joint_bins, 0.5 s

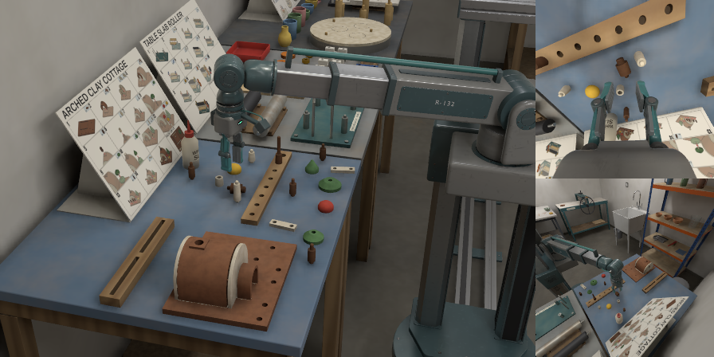R joints 72 97 108 108 0 -98 -146, 255 -637 91, 0 0 -100, 96 -28 0, 36. Torso joints 592. Base. Camera 1691 -149 942, -83 -23 -51, -27 96 0

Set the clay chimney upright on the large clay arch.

132 121 147 147 140 92 91 96 128 128 128 128
